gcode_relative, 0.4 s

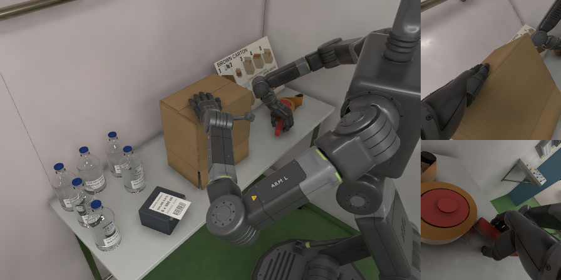R 314 -378 775, 0 -1 -100, -99 -15 0, 40, tips 15 18 125, 21 79 126, 4 66 125, -12 67 122, -28 72 110. L 473 6 1004, 28 -34 -90, -56 70 -44, 28, tips 51 -105 74, 27 -144 97, 5 -153 102, -17 -145 97, -40 -123 85. Base. Camera 47 846 1705, 35 -69 -64, -90 -44 -2

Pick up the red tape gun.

T1 G91 G1 X0.0 Y0.0 Z0.0 A0.0 B0.0 C0.0 S19.9
T1 M100 (thumb) -0.9 4.0 -0.6
T1 M100 (index) 0.1 2.9 0.1
T1 M100 (middle) 0.0 -6.0 0.2
T1 M100 (ring) 0.0 -7.4 0.1
T1 M100 (little) -0.5 -7.1 0.0
T2 G91 G1 X0.0 Y0.0 Z0.0 A0.0 B0.0 C0.0 S13.3
